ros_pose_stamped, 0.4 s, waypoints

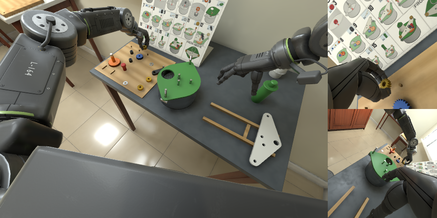R 411 -159 176, -5 -5 -100, 36 93 -7, 81, tips 12 -11 103, 20 90 104, 6 89 105, -8 34 55, -18 33 50. L 728 226 45, 1 0 -100, -94 35 -1, 17, tips 13 -25 104, 19 -55 105, 5 -55 105, -8 -34 48, -18 -34 43. Base. Head 10 60. Camera 121 11 487, 49 9 -87, 17 -98 0
right_pose: {position: {x: 0.4113, y: -0.1591, z: 0.1758}, orientation: {x: -0.185, y: -0.982, z: 0.030, w: 0.018}}
right_gripper: {position: 0.0806}
right_thumb: {thumb_x: 0.0125, thumb_y: -0.0108, thumb_z: 0.1031}
right_index: {index_x: 0.0199, index_y: 0.0895, index_z: 0.1041}
right_middle: {middle_x: 0.0056, middle_y: 0.0894, middle_z: 0.1050}
right_ring: {ring_x: -0.0080, ring_y: 0.0341, ring_z: 0.0552}
right_little: {little_x: -0.0181, little_y: 0.0331, little_z: 0.0499}
left_pose: {position: {x: 0.7285, y: 0.2261, z: 0.0450}, orientation: {x: -0.570, y: 0.822, z: -0.002, w: 0.002}}
left_gripper: {position: 0.0169}
left_thumb: {thumb_x: 0.0126, thumb_y: -0.0252, thumb_z: 0.1040}
left_index: {index_x: 0.0194, index_y: -0.0546, index_z: 0.1049}
left_middle: {middle_x: 0.0052, middle_y: -0.0548, middle_z: 0.1047}
left_ring: {ring_x: -0.0079, ring_y: -0.0343, ring_z: 0.0482}
left_little: {little_x: -0.0180, little_y: -0.0344, little_z: 0.0432}
base: {forward: 0.0000, left: 0.0000, turn_left: 0.000}
head: {pan: 0.176, tilt: 1.047}

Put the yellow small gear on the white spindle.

right_pose: {position: {x: 0.3592, y: -0.2692, z: 0.1473}, orientation: {x: -0.193, y: -0.981, z: 0.014, w: 0.007}}
right_thumb: {thumb_x: 0.0132, thumb_y: -0.0115, thumb_z: 0.1030}
right_index: {index_x: 0.0199, index_y: 0.0904, index_z: 0.1042}
right_middle: {middle_x: 0.0059, middle_y: 0.0888, middle_z: 0.1047}
right_ring: {ring_x: -0.0080, ring_y: 0.0342, ring_z: 0.0553}
right_little: {little_x: -0.0178, little_y: 0.0331, little_z: 0.0493}
left_pose: {position: {x: 0.6575, y: 0.1669, z: 0.1188}, orientation: {x: -0.523, y: 0.852, z: 0.000, w: 0.000}}
left_gripper: {position: 0.0023}
left_thumb: {thumb_x: 0.0131, thumb_y: -0.0345, thumb_z: 0.1016}
left_index: {index_x: 0.0189, index_y: -0.0487, index_z: 0.1030}
left_middle: {middle_x: 0.0049, middle_y: -0.0499, middle_z: 0.1030}
left_ring: {ring_x: -0.0089, ring_y: -0.0353, ring_z: 0.0472}
left_little: {little_x: -0.0180, little_y: -0.0354, little_z: 0.0422}
base: {forward: 0.0001, left: 0.0000, turn_left: 0.000}
